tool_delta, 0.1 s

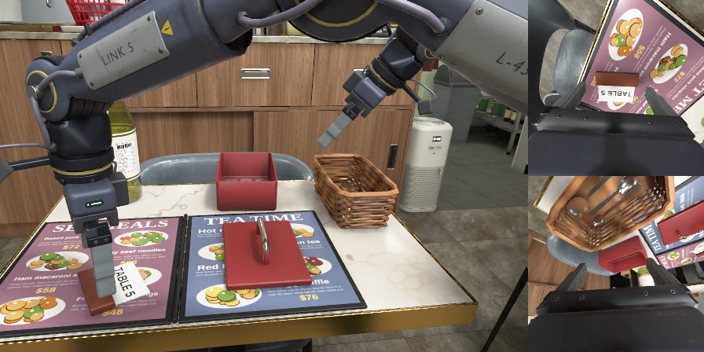R 138 199 711, -54 81 23, -40 0 -92, 110. L -212 298 423, -2 100 -1, -52 0 86, 110. Camera 1163, 1 38 92, 100 -2 0

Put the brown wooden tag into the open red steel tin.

R500500500 L507501518500502497500
